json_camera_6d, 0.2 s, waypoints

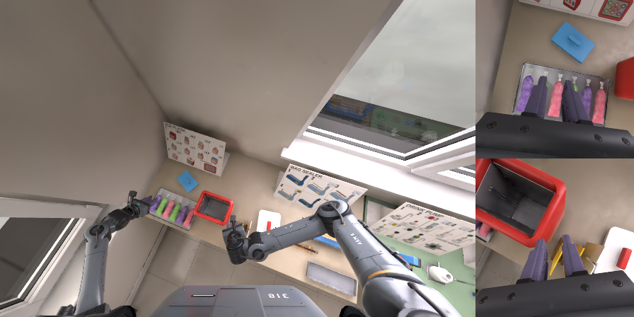R -28 327 794, -13 -7 99, 95 -28 10, 26. L -469 227 872, 18 -15 97, 94 32 -12, 26. Base. Head 0 69. Camera 1103, 0 -36 -93
{"right": {"position": [-0.028, 0.327, 0.794], "rotation": [-0.272, -0.957, -0.102, 0.954, -0.282, 0.103], "gripper": 0.026}, "left": {"position": [-0.469, 0.227, 0.872], "rotation": [0.287, -0.936, -0.202, 0.941, 0.315, -0.125], "gripper": 0.026}, "base": [0.000, 0.000, 0.000], "head": [0.001, 1.199]}

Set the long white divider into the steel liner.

{"right": {"position": [-0.009, 0.342, 0.792], "rotation": [-0.135, -0.986, -0.094, 0.989, -0.140, 0.048], "gripper": 0.026}, "left": {"position": [-0.469, 0.227, 0.872], "rotation": [0.287, -0.936, -0.202, 0.941, 0.315, -0.124], "gripper": 0.026}, "base": [0.000, 0.000, 0.000], "head": [0.002, 1.199]}
